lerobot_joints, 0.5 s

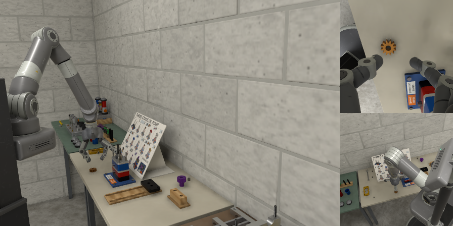R joints -27 39 -28 130 47 24 -9, 463 -2 80, 3 -1 -100, 72 -69 3, 48, tips 0 -36 175, 30 123 159, 0 35 178, -30 125 157. Torso joints 868. Base. Camera -707 -1123 645, 86 47 -21, 48 -88 -3
{"j1.pos": -26.6, "j2.pos": 39.5, "j3.pos": -28.5, "j4.pos": 129.7, "j5.pos": 47.3, "j6.pos": 24.4, "j7.pos": -9.4, "grip.pos": 32, "thumb_x.pos": 0.0, "thumb_y.pos": -36.5, "thumb_z.pos": 175.5, "index_x.pos": 30.3, "index_y.pos": 122.7, "index_z.pos": 158.8, "middle_x.pos": 0.0, "middle_y.pos": 34.9, "middle_z.pos": 177.6, "ring_x.pos": -30.3, "ring_y.pos": 124.9, "ring_z.pos": 156.7, "t1.pos": 867.7, "forward.pos": 0.0, "left.pos": 0.0, "turn_left.pos": 0.0}

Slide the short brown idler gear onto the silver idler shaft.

{"j1.pos": -27.4, "j2.pos": 40.4, "j3.pos": -26.3, "j4.pos": 130.5, "j5.pos": 49.8, "j6.pos": 21.9, "j7.pos": -8.7, "grip.pos": 32, "thumb_x.pos": 0.0, "thumb_y.pos": -36.7, "thumb_z.pos": 175.4, "index_x.pos": 30.3, "index_y.pos": 125.3, "index_z.pos": 156.4, "middle_x.pos": 0.0, "middle_y.pos": 35.0, "middle_z.pos": 177.6, "ring_x.pos": -30.3, "ring_y.pos": 125.3, "ring_z.pos": 157.0, "t1.pos": 867.7, "forward.pos": 0.0, "left.pos": 0.0, "turn_left.pos": 0.0}
